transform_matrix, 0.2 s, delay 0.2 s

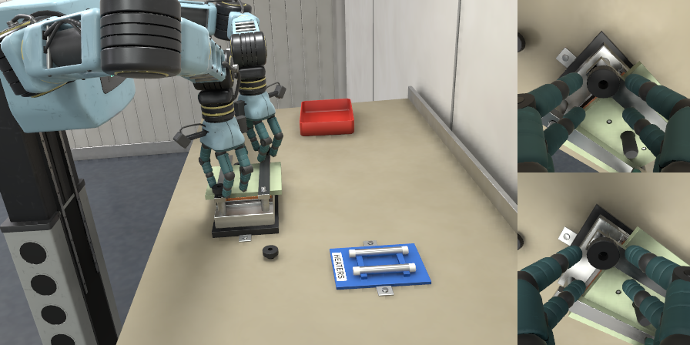R 326 -118 98, 0 0 -100, -58 81 0, 37, tips 19 -27 131, 19 27 131, -19 26 131, -19 -26 131. L 380 34 97, 0 0 -100, 71 -71 0, 37, tips 18 26 131, 19 -26 131, -19 -26 131, -19 27 131. Base. Camera 459 -1001 530, -7 90 -42, 99 4 -9
right matrix: -0.813 -0.582 -0.004 0.326 -0.582 0.813 0.000 -0.118 0.003 0.002 -1.000 0.098; gripper: 0.037; thumb: 0.019 -0.027 0.131; index: 0.019 0.027 0.131; middle: -0.019 0.026 0.131; ring: -0.019 -0.026 0.131
left matrix: 0.708 0.706 -0.003 0.380 0.706 -0.708 0.003 0.034 0.000 -0.005 -1.000 0.097; gripper: 0.037; thumb: 0.018 0.026 0.131; index: 0.019 -0.026 0.131; middle: -0.019 -0.026 0.131; ring: -0.019 0.027 0.131
base: 0.000 0.000 0.000

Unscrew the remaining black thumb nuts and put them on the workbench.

right matrix: -0.868 0.496 -0.002 0.326 0.496 0.868 0.005 -0.138 0.004 0.003 -1.000 0.098; index: 0.019 0.026 0.131; middle: -0.019 0.027 0.131
left matrix: 0.937 -0.348 0.000 0.376 -0.348 -0.937 0.005 0.054 -0.002 -0.005 -1.000 0.097; index: 0.019 -0.027 0.131
